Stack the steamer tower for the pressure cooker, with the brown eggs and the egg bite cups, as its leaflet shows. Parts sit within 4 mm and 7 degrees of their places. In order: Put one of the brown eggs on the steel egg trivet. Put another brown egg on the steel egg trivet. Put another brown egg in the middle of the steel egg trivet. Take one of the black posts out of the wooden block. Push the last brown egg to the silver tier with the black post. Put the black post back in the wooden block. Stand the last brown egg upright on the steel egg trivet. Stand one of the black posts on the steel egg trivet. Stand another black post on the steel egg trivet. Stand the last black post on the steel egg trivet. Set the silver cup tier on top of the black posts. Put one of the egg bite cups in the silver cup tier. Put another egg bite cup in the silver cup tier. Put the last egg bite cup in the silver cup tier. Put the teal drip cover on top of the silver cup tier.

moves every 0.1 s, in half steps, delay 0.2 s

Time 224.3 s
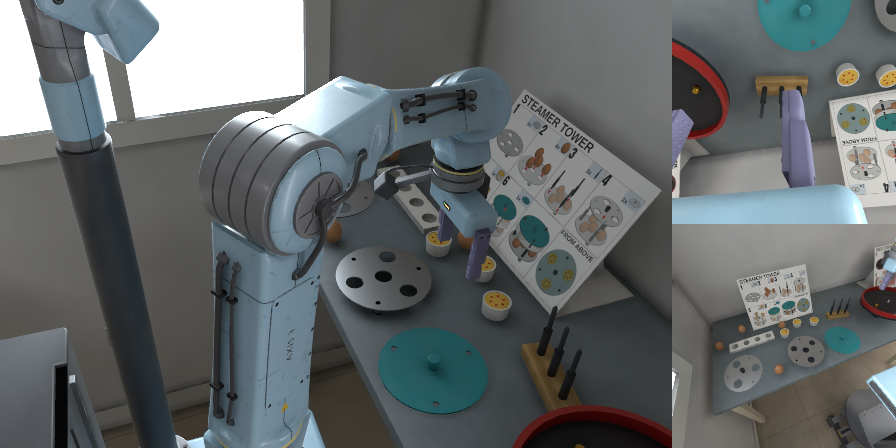C537 R540637420500600500468500595072e488573359

hold
B500501503
B500502511
B500504522
B500506534
B500508543
B500510552
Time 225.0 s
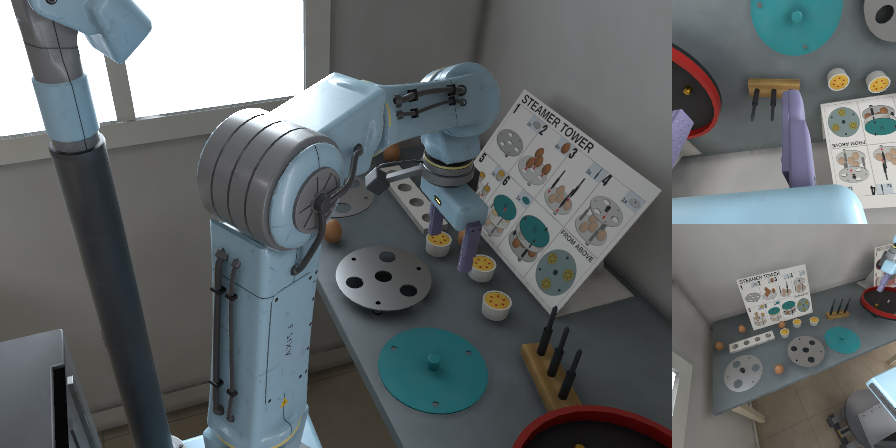C537 R535636426500600500462500592072e487573361

B501512560
B502513568
B502514572
B503515576
B504515578
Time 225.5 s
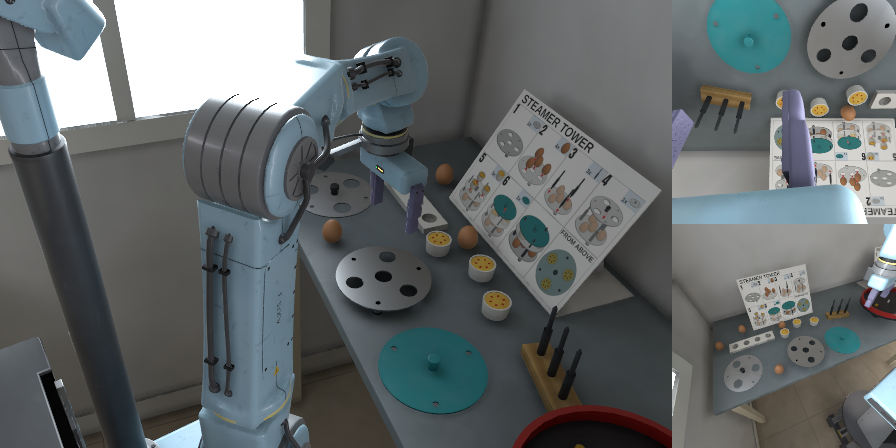C537 R513637446500600500441500581072e481573372

B505515578
B506514576
B506513573
B506512568
B507510563
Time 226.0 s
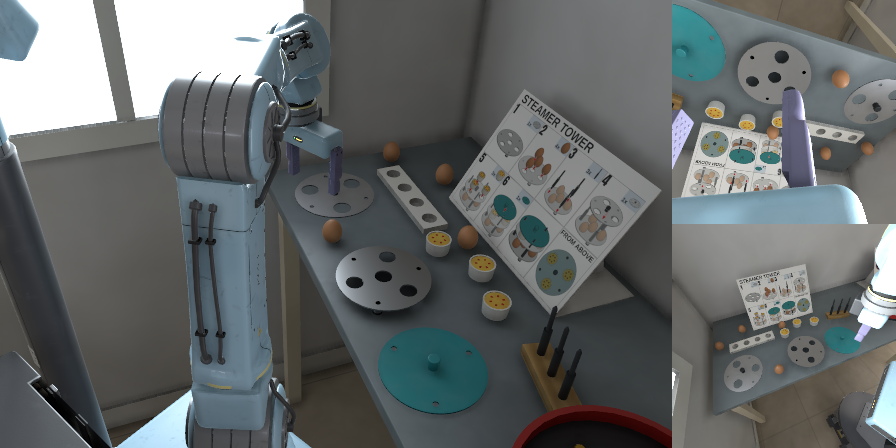C537 R481637464500600500420500560072e472573384

B507508555
B505508547
B504506537
B504503526
B501501515
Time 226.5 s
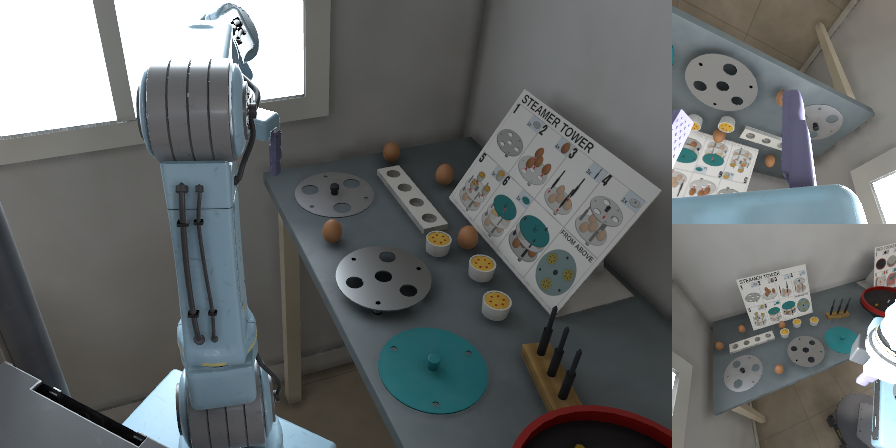C537 R458636471500600500410500543072e465573390

hold
hold
hold
hold
hold
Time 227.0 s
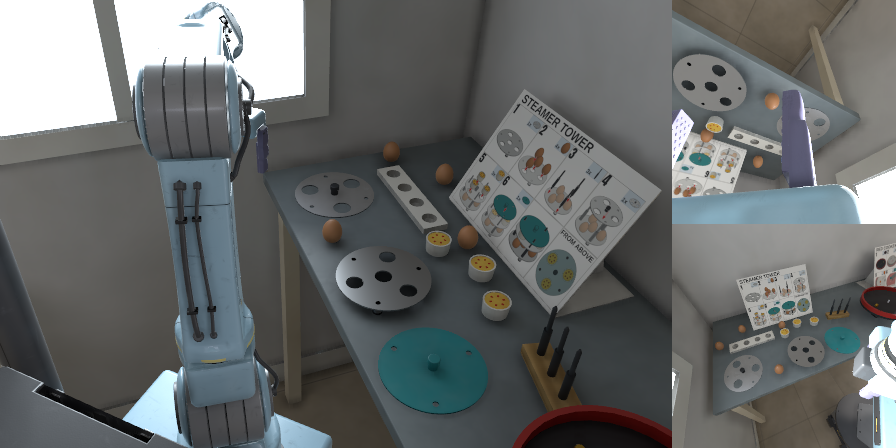C537 R456636471500600500409500541072e465573391

hold
R508512508500494500482
R518528518498488500500
R532550532496478501500
R538566539496468501500
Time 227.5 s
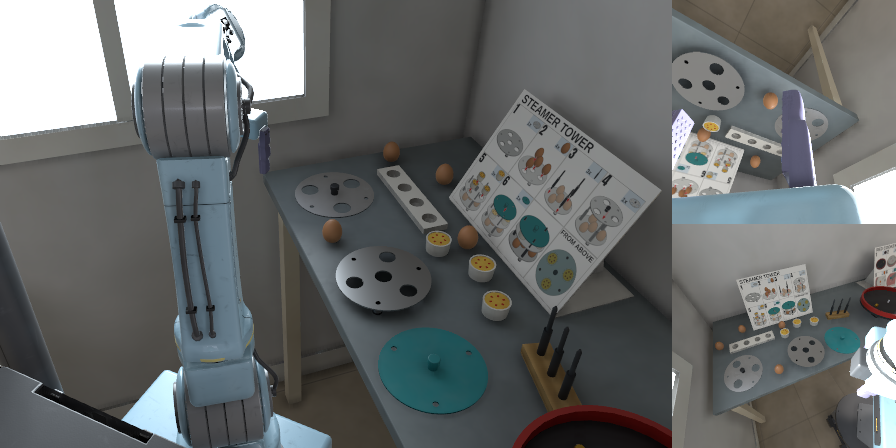C537 R458639473500600499407500537063e464573393

R542574540498464502500
R541572538498462502500
R539568535496462501500
R537564535496462499500
R537564535496462499500
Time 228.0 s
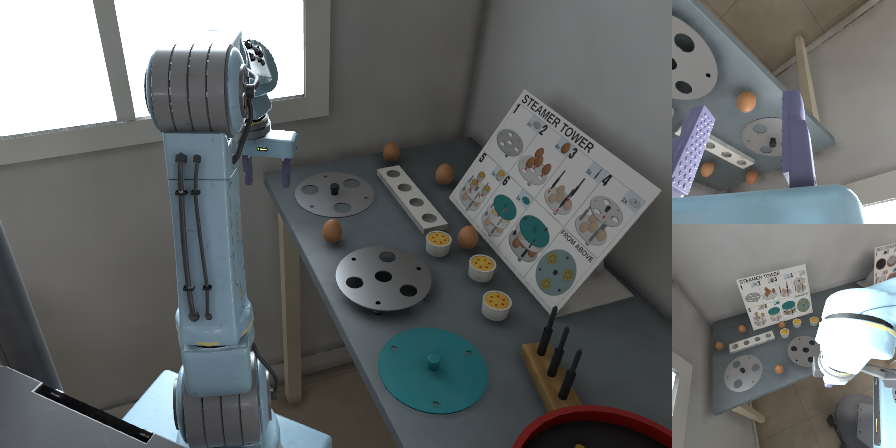C537 R468658483499600495400500504054e464576410

R537564535496462499500
R537562537496462499500
R539560535496462499500
R541562536497462497500
R541562538497462497500
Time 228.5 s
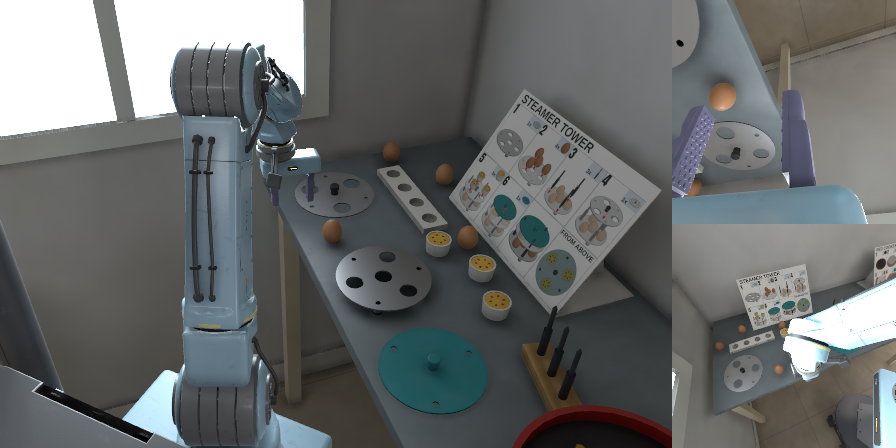C537 R479676493503600491406499467054e467584428

R540562540497462497500
R546562543498464498500
R551562548498464498500
R552556551497464497500
R547542545498472498500
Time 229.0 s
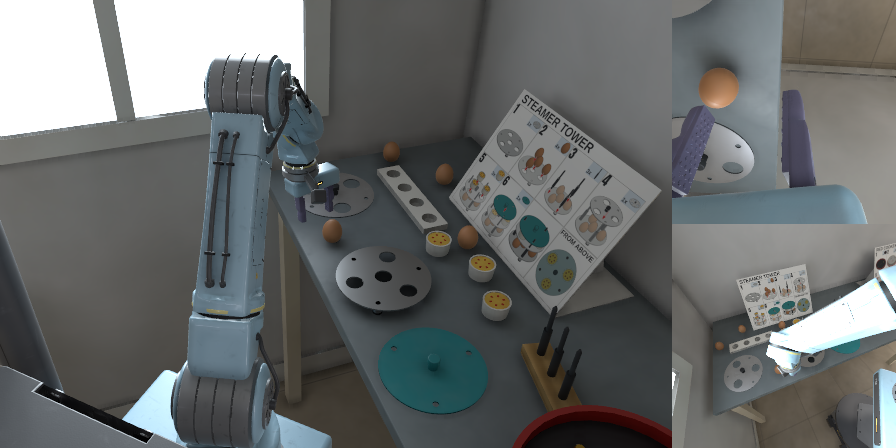C537 R491693505508599490423500436054e474595445

R537524535500482498500
R520508519
R507500506500498500500
R500498500
hold
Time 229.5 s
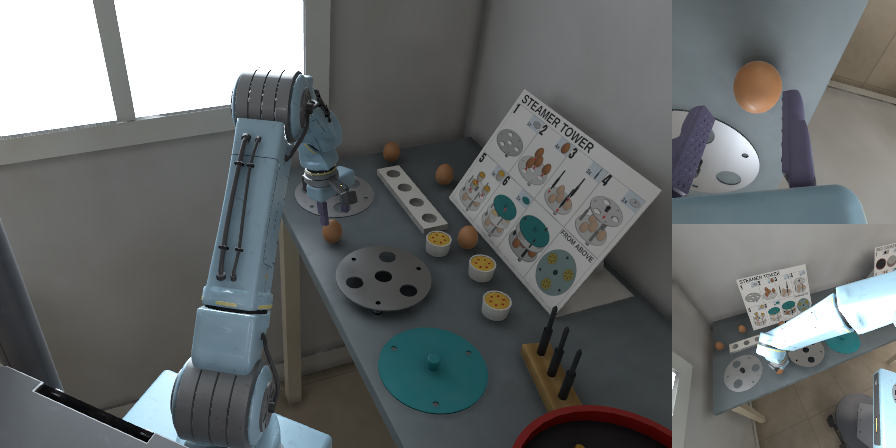C537 R499699512511599490434500425054e478602452

R498502500
R500514502
R501528504
R501538506
R497540503
R497536503
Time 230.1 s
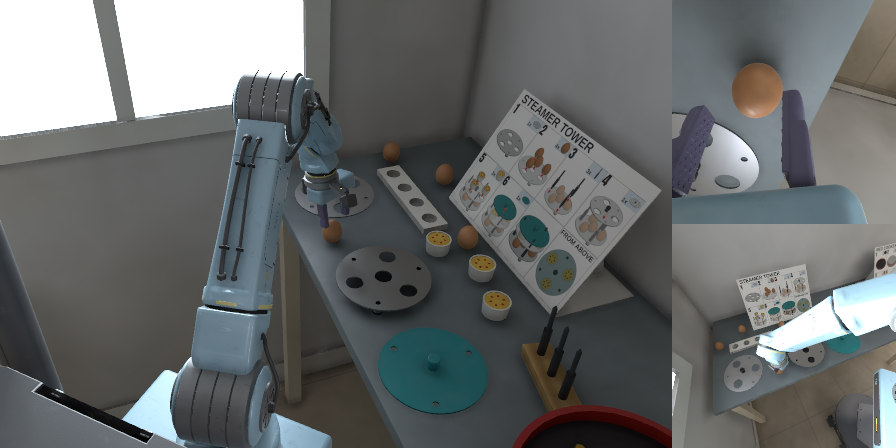C537 R499703513511599490434500425054e479605455

R498528502
R500520502
R500514502
hold
hold
